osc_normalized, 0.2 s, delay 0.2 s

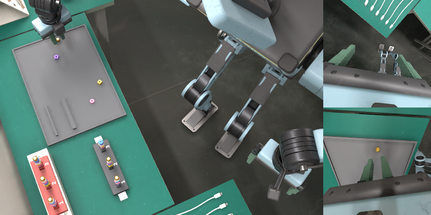R 430 -500 854, 0 0 -100, -99 16 0, 20. L 426 284 1056, 0 0 -100, 0 -100 0, 110. Base. Camera 833 216 2099, -32 -22 -92, -64 76 4

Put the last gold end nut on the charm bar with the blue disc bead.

[-0.004, -0.013, -0.006, 0.002, 0.005, 0.008, 0.63, 0.000, 0.000, 0.000, 0.000, 0.000, 0.000, -1.00, 0.000, 0.000, 0.000]
